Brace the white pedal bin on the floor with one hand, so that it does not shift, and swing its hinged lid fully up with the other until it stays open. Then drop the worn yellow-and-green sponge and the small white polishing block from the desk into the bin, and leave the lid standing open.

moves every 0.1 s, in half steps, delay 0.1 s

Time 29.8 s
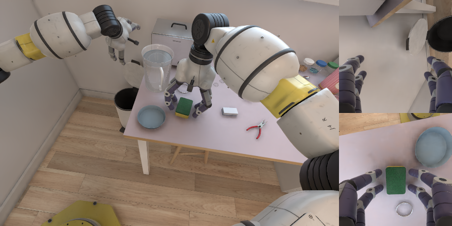C554 R529639360494599490405497530086t529444734i529556734m471556734r471444735e581561260 L443636476502569572462568437202t529617734i529383735m471383735r471617734e341601357

hold
Rt500507500i500493500m500493500r500507500
Rt500512500i500488500m500488500r500512500
Rt500512500i500488500m500488500r500512500
Rt500512500i500489500m500488500r500512500
Rt500512500i500489500m500488500r500512500
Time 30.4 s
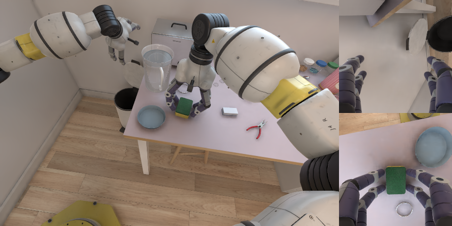C554 R529639360494599490405497530063t529456735i529544734m471545734r471455735e581561260 L443636476502569572462568437202t529617734i529383735m471383735r471617734e341601357

Rt500501500i500499500m500499500r500502500
Rt500504499i500493499m500493499r500507499
Rt500508498i500489498m500488497r500512497
R500496500t500511498i500486497m500485497r500515497
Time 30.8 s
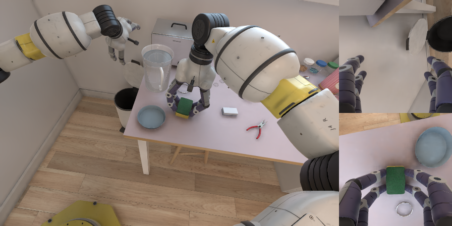C554 R529639360494599490405497530053t529461735i529540734m471540735r471460735e581561260 L443636476502569572462568437202t529617734i529383735m471383735r471617734e341601357

R500480500m500488497r500512497
R500460500t500508498i500489497m500489497r500511497
R500440500r500510497
R500428500t500507498i500491498m500490498
